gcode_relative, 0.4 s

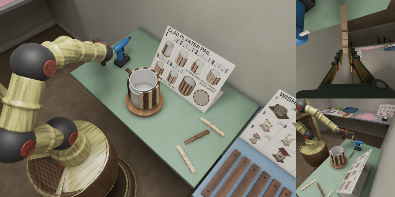R 475 390 181, 29 83 -48, -94 34 1, 19. Base. Camera 23 -472 1001, 40 38 -83, 69 -72 0

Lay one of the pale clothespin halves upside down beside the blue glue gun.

G91 G1 X-0.4 Y-1.9 Z-23.5 A17.4 B-6.3 C-0.6 S17.5
